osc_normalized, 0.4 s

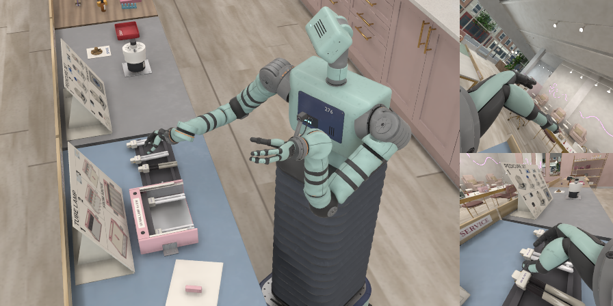R 382 -581 99, 66 -31 -68, -46 -89 -4, 23, tips 13 15 104, 13 63 105, 5 37 62. L 525 111 567, 66 -74 12, -70 -67 -24, 81, tips 13 10 103, 18 -89 104, 3 -89 105. Base. Camera 1397 911 1514, -54 -55 -63, -70 71 -2

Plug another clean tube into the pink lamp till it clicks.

[-0.109, -0.189, -0.195, -0.024, -0.008, -0.007, 0.44, 0.000, 0.000, 0.000, 0.000, 0.000, 0.000, 0.000, 0.000, 0.000, 0.000, 0.000, 0.000, 0.000, 0.000, 0.000, -1.00, 0.000, 0.000, 0.000, 0.000, 0.000, 0.000, 0.000, 0.000, 0.000, 0.000, 0.000, 0.000]
